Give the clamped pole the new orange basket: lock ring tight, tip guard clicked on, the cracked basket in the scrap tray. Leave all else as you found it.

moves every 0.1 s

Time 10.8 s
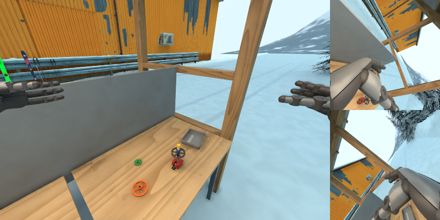C526 R580526328440497580580494560096t517487622i529606623m506607625r482607621e616599225 L412524343593490537533470410096t517513622i529394623m506393625r482393621e378590241 E497526

B500500501
hold
hold
hold
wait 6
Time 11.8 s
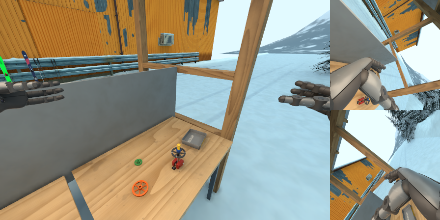C526 R580526328440497580580494560096t517487622i529606623m506607625r482607621e616599226 L412524343593490537533470410096t517513622i529394623m506393625r482393621e378590240 E497526

hold
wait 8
E504512
E512538
E522572
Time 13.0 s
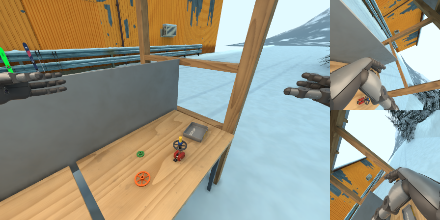C531 R583524326442497582582494557096t517487622i529606623m506607625r482607621e616597223 L415523346593490534530470409096t517513622i529394623m506393625r482393621e378588244 E498531

E532602
E537619
E537619
E531601
